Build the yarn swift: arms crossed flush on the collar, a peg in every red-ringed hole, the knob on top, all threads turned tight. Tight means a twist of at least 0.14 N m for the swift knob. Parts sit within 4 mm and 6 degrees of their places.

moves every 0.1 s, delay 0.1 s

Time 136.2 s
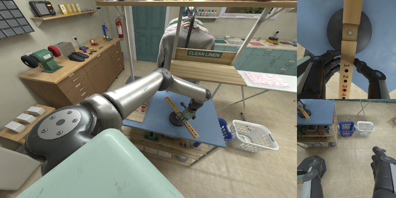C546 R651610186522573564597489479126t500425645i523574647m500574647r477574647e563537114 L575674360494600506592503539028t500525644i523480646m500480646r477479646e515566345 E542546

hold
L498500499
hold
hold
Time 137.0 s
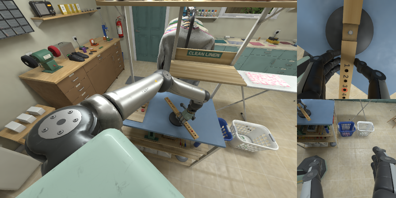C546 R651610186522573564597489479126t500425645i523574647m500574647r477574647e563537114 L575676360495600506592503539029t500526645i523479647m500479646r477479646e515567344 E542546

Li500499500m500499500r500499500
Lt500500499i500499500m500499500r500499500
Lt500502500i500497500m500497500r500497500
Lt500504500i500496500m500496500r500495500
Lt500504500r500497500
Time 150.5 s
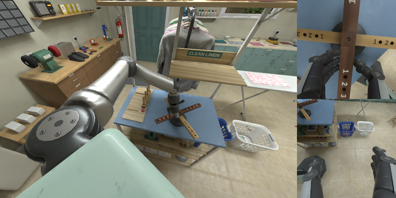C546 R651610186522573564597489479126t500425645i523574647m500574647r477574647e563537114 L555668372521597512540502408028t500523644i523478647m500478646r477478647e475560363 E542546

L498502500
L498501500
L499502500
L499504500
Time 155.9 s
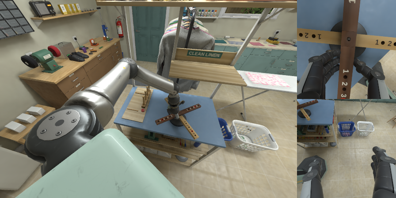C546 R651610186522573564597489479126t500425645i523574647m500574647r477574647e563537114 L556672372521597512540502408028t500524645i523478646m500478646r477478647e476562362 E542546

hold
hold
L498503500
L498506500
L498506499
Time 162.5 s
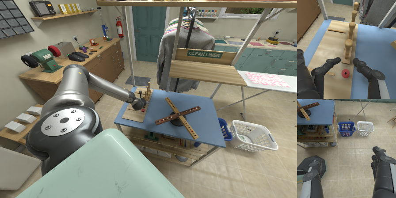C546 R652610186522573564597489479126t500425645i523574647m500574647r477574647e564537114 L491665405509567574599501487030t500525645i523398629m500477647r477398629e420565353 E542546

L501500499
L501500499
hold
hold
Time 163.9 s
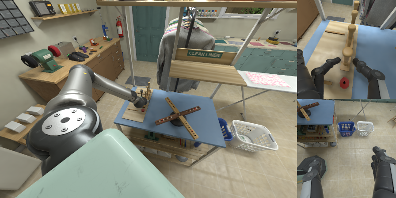C546 R652610186522573564597489479126t500425645i523574647m500574647r477574647e564537114 L492669413509567574599500487030t500525645i523397629m500477647r477397629e425566355 E542546

L499500500
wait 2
Lt500496500m500503500
Lt500495500m500505500
Lt500495500
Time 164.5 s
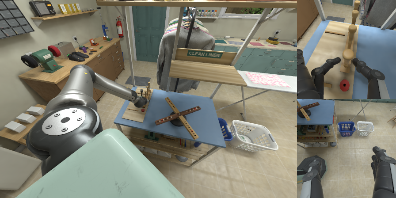C546 R652610186522573564597489479126t500425645i523574647m500574647r477574647e564537114 L492669414509567574599500487028t500524645i523397629m500478646r477397629e425567355 E542546

Lt500495500m500505500
Lt500495500m500505500
Lt500495500m500505500
Lt500495500m500505500
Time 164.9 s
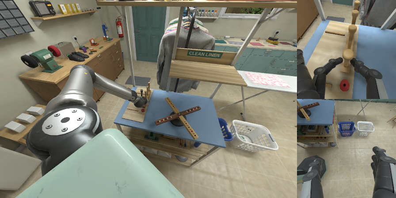C546 R652610186522573564597489479126t500425645i523574647m500574647r477574647e564537114 L492669414509567574599500487017t500518645i523397629m500484647r477397629e425567355 E542546

Lt500495500m500505500
Lt500497500m500505500
Lt500495498i500502501m500508497r500501501
Lt500489495i500506505m500517492r500505504
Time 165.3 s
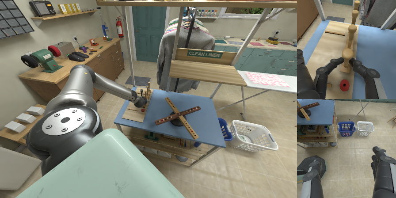C546 R652610186522573564597489479126t500425645i523574647m500574647r477574647e564537114 L492669414509567574599500487011t500515646i523397629m500487647r477398629e425567355 E542546

Lt500484492i500506505m500524487r500506505
L499496500i500506505m500523488r500506505
L499490500t500484493i500506505m500524488r500506505
L500484499i500507505r500506505
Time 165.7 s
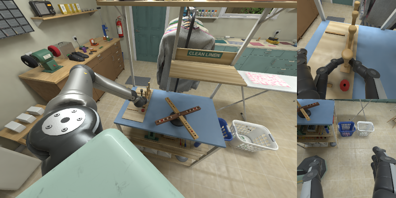C546 R652610186522573564597489479126t500425645i523574647m500574647r477574647e564537114 L492668414509567574599501487008t500514644i523404634m500488646r477403634e425566355 E542546

L500480499i500507504r500507505
L499480499i500507504
L499483499i500507504
L500487500i500507504r500504502
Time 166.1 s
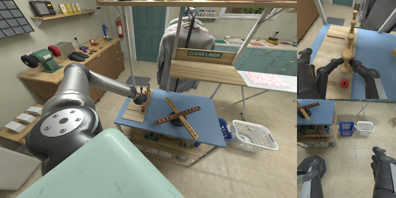C546 R652610186522573564597489479126t500425645i523574647m500574647r477574647e564537114 L492660414509567574599500487008t500514644i523412639m500488646r477411640e421564354 E542546

Li500506503r500504502
L499498500i500506503r500505503
Li500505503r500505503
hold
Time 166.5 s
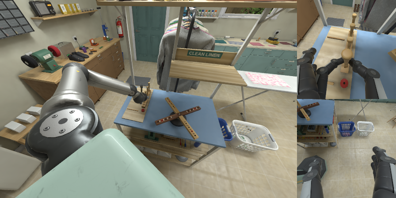C546 R652610186522573564597489479126t500425645i523574647m500574647r477574647e564537114 L492658414509567574599501487008t500514644i523419643m500488646r477415642e420563353 E542546

hold
L506497491501501500500
L515494482500503500500
L524491472500505500500
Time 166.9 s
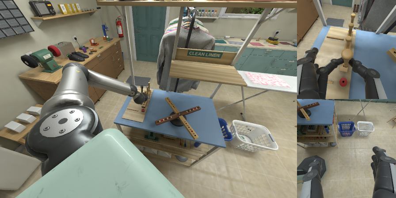C546 R652610186522573564597489479126t500425645i523574647m500574647r477574647e564537114 L494658411510567574599501486008t500514644i523422645m500488646r477418644e420563353 E542546

L530488466500507500500
L534488463500508500500e517499508
L535488465500508500500e523499510
L538488468500508501500
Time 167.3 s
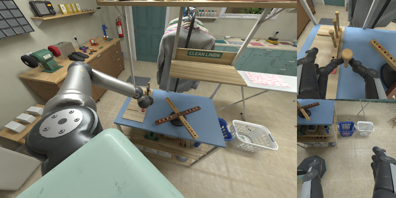C546 R652610186522573564597489479126t500425645i523574647m500574647r477574647e564537114 L508653397518567572597501475008t500513644i523422645m500488646r477418644e425563355 E542546

L540489472500509501500
L544490475500509500500
L545492480500509500500
L548492486500509501500
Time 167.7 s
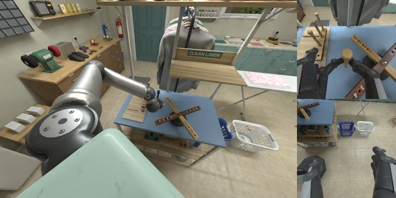C546 R652610186522573564597489479126t500425645i523574647m500574647r477574647e564537114 L527648385527567569593501463008t500513644i523422645m500488646r477418644e438564360 E542546

L548493491501509501500
L550494494501510500500
L550495498500510500500
L550495503500509500500
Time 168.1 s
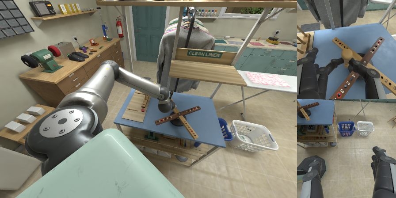C546 R651610186522573564597489479126t500425645i523574647m500574647r477574647e564537114 L549646381536566565586503450008t500513644i523422645m500488646r477418644e455565363 E542546

L549496507500509500500e533493500
L548497512500509500500
L547498516500508500500
L545501520500508500500
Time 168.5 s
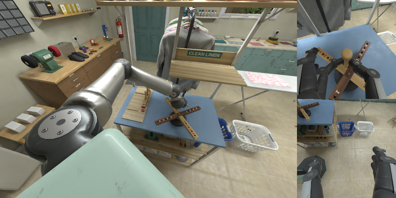C546 R651610186522573564597489479126t500425645i523574647m500574647r477574647e563537114 L572645385543567560579504439008t500513644i523422645m500488646r477418644e470563363 E542546

L545501523500508500500
L544501526501507500500
L542501526501507499500
L538504521500507499500
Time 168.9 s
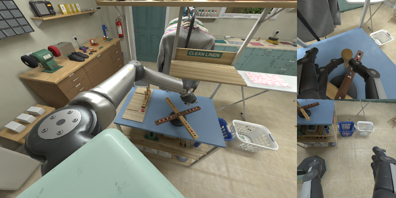C546 R651610186522573564597489479126t500425645i523574647m500574647r477574647e563537114 L592646394549567555572504431008t500513644i523422645m500488646r477418644e484564360 E542546

L532508514500506500500
L520512504
L508513495
L500508495
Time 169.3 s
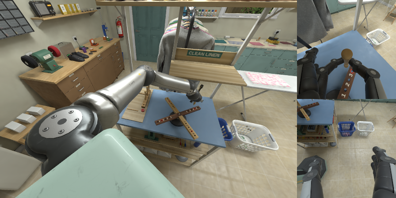C546 R651610186522573564597489479126t500425645i523574647m500574647r477574647e563537114 L605650398553568552567504426008t500513644i523422645m500488646r477418644e496567355 E542546

L498502498
hold
hold
hold
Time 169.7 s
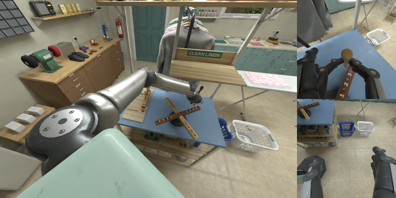C546 R651610186522573564597489479126t500425645i523574647m500574647r477574647e563537114 L605652397553567552567504426008t500513644i523422645m500488646r477418644e498569355 E542546

hold
L498499500
L497498500
hold
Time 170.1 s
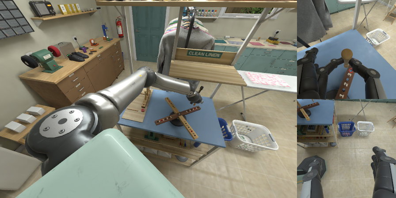C546 R651610186522573564597489479126t500425645i523574647m500574647r477574647e563537114 L605652397553567552567504426008t500513644i523422645m500488646r477418644e497569355 E542546

hold
hold
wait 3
L500501493
L501502486
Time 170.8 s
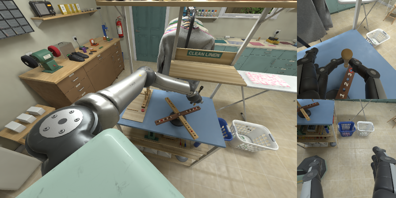C546 R651610186522573564597489479126t500425645i523574647m500574647r477574647e563537114 L605651397553567552567504426008t500513644i523422645m500488646r477418644e497569355 E542546

L501502484
L501501486
L500501492
L499501497
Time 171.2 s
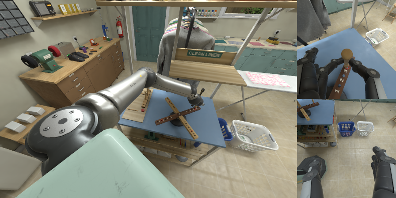C546 R651610186522573564597489479126t500425645i523574647m500574647r477574647e563537114 L606653391553567552567504426008t500513644i523422645m500488646r477418644e498569355 E542546

L498502500
L498504500500501500500
L498507500
L498508500
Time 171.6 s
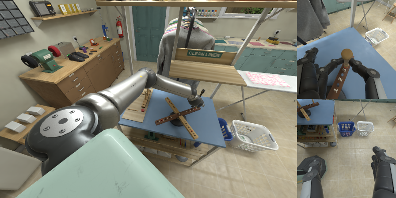C546 R651610186522573564597489479126t500425645i523574647m500574647r477574647e563537114 L606654391553567552567504426008t500513644i523422645m500488646r477418644e498570354 E542546

L498508500
L499506500
L499503500
hold
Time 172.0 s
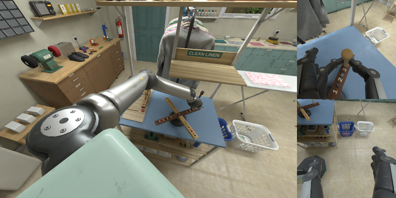C546 R651610186522573564597489479126t500425645i523574647m500574647r477574647e563537114 L606658391553567551567504426008t500513644i523422645m500488646r477418644e499572353 E542546

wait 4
Lt500492497m500513494
Lt500499500m500501500
Lt500501500m500499500
hold
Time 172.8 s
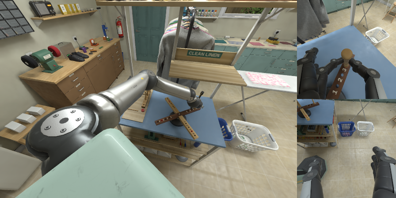C546 R651610186522573564597489479126t500425645i523574647m500574647r477574647e563537114 L606658391553567551567504426010t500514645i523422645m500486647r477418644e499572353 E542546

Lt500501499m500500499
Lt500501499m500500499
Lt500505500i500498499m500496500r500499499
Lt500510500i500487493m500491500r500489493
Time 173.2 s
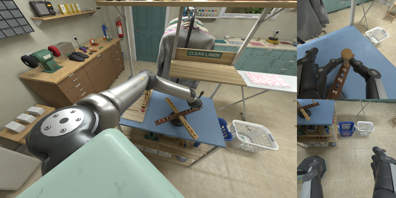C546 R651610186522573564597489479126t500425645i523574647m500574647r477574647e563537114 L606658391553567551567504426013t500516644i523422645m500485646r477418644e499572353 E542546

Li500486492m500491500r500484490
Lt500506500i500486492m500494500r500484489
Li500488491m500498500r500489492
Li500489492r500493494
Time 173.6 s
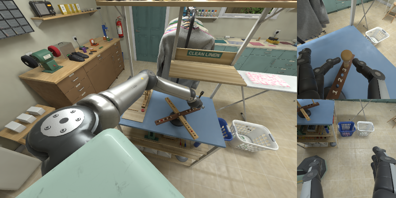C546 R651610186522573564597489479126t500425645i523574647m500574647r477574647e563537114 L606658391553567551567504426030t500524645i523407637m500477647r477403634e499572353 E542546

L494497496i500495496
L487491489i500497498
L479487486500499499500i500496496r500497497
L472487488500497499500i500496497
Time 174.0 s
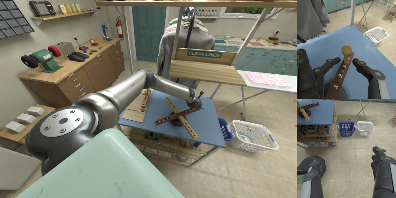C546 R651610186522573564597489479126t500425645i523574647m500574647r477574647e563537114 L603656388553567552567504426030t500525645i523401633m500477647r477400632e496571355 E542546

L462492495500495500500
L454497505500493500500
L449503512499491500500
L447505515499490499500
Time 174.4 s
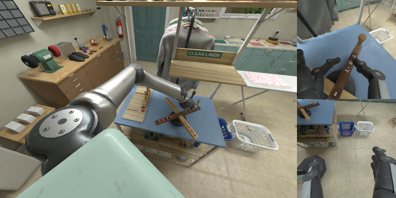C546 R651610186522573565597489479126t500425645i523574647m500574647r477574647e563537114 L586653388549567556573504432030t500525645i523398629m500477647r477400631e484567360 E542546

L447505515500490499500
L447505515500489500500
L447504515500489500500
L447504516500490499500
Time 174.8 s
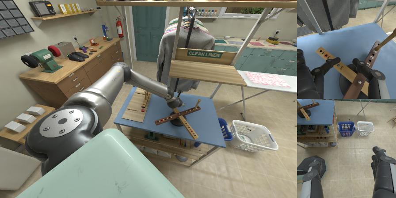C546 R651610186522573564597489479126t500425645i523574647m500574647r477574647e563537114 L563655395540567563583503444030t500525645i523398629m500477647r477400631e468567363 E542546

L447505516500490499500
L447505515500490500500
L447505515500489500500
L447505516499489499500
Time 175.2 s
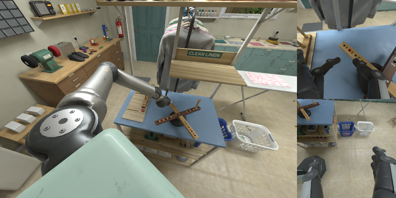C546 R651610186522573564597489479126t500425645i523574647m500574647r477574647e564537114 L540658402530566568591502458030t500525645i523398629m500477647r477400631e452567363 E542546

L448505515499490499500
L448504515500490500500
L447504515500490500500
L447504515500490499500
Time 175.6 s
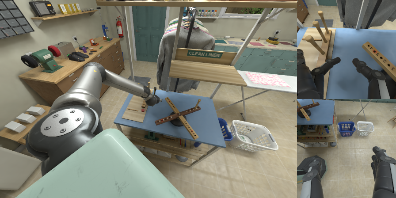C546 R652610186522573564597489479126t500425645i523574647m500574647r477574647e564537114 L517660409520567572596501472030t500525645i523398629m500477647r477400631e437566360 E542546

L451505516500490499500
L459506517500492500500
L470507519500494500500
L485508519
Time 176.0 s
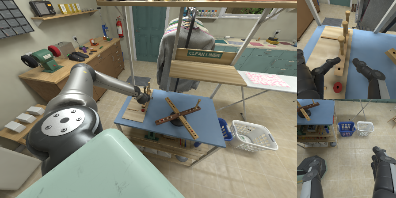C546 R652610186522573564597489479126t500425645i523574647m500574647r477574647e564537114 L497663417511567574599500485030t500525645i523398629m500477647r477400631e426565356 E542546

L495505514500498500500
L499501506
hold
hold
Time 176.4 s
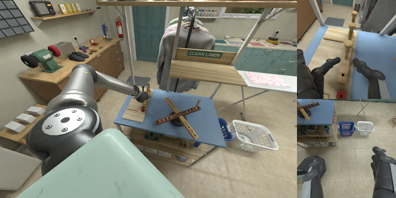C546 R652610186522573564597489479126t500425645i523574647m500574647r477574647e564537114 L495665422509567574599500488030t500525645i523398629m500477647r477400631e426566356 E542546

hold
hold
hold
hold
hold
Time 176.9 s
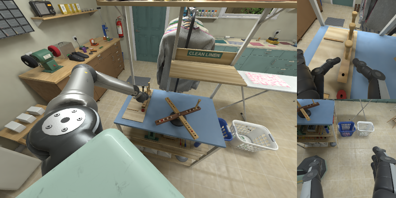C546 R652610186522573564597489479126t500425645i523574647m500574647r477574647e564537114 L495665422509567574599500488030t500525645i523398629m500477647r477400631e427566356 E542546

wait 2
L500504506e507500503
L502508513e513502505
L503509516e514504505
L501508515
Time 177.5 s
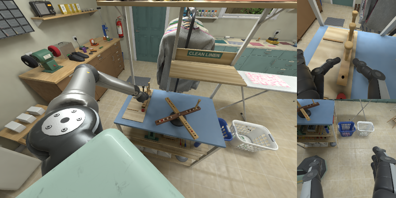C546 R652610186522573564597489479126t500425645i523574647m500574647r477574647e564537114 L496667425509567574599500488030t500525645i523398629m500477647r477400631e430567357 E542546

L501505513
L500503509
hold
L499500500
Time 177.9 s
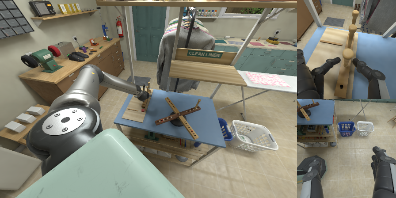C546 R652610186522573564597489479126t500425645i523574647m500574647r477574647e564537114 L496670431509567574599500488030t500525645i523398629m500477647r477400631e433568358 E542546

hold
hold
Lt500499500m500502500r500497498
Lt500496500m500505500
hold
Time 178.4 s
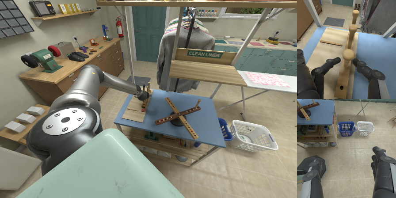C546 R652610186522573564597489479126t500425645i523574647m500574647r477574647e564537114 L496670431509567574599500488029t500524645i523398629m500478647r477399631e434568358 E542546

Lt500496500m500505500
Lt500496500m500505500
Lt500496500m500505500
Lt500496500m500505500
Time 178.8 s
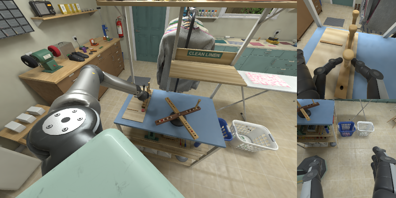C546 R652610186522573564597489479126t500425645i523574647m500574647r477574647e564537114 L496670431509567574599500488019t500520645i523398629m500484647r477398629e434568358 E542546

Lt500496500m500505500
Lt500496500m500505500
Lt500496500m500505500
Lt500497499m500506497r500501501
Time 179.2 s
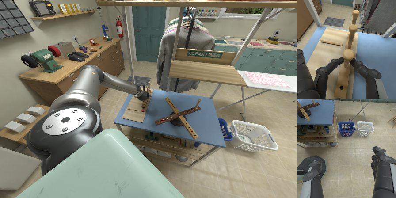C546 R652610186522573564597489479126t500425645i523574647m500574647r477574647e564537114 L496670431509567574599500488011t500517645i523398629m500488647r477397629e434568358 E542546

Lt500492497i500505504m500515493r500505504
Lt500486494i500506505m500523488r500506505
Lt500485493i500506505m500523488r500506505
L499498499t500484493i500506505m500523488r500506505
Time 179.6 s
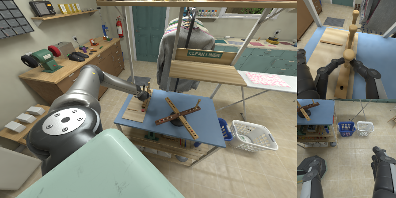C546 R652610186522573564597489479126t500425645i523574647m500574647r477574647e564537114 L496670431509567574599500488008t500516645i523402633m500490646r477402633e434568358 E542546

L499493499i500506505r500506505
L500486499t500485494i500507505r500507505
L500482499i500507504r500507504
L499480500i500504503r500506504
